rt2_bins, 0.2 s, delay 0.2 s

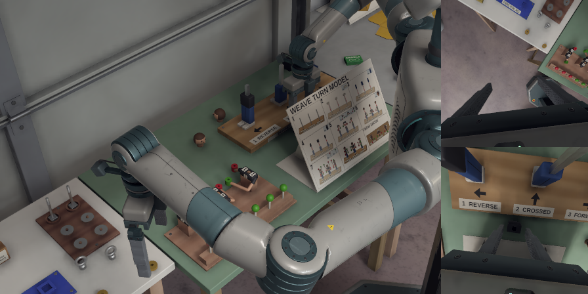R 377 -443 70, 0 0 -100, -64 -77 0, 59. L 628 427 380, 0 0 -100, 0 -100 0, 128. Base. Camera 304 1227 1357, 16 -74 -65, -98 -17 -5

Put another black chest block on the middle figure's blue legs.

0 128 129 115 127 126 127 137 128 128 128 128 128 128 0 128 128 128
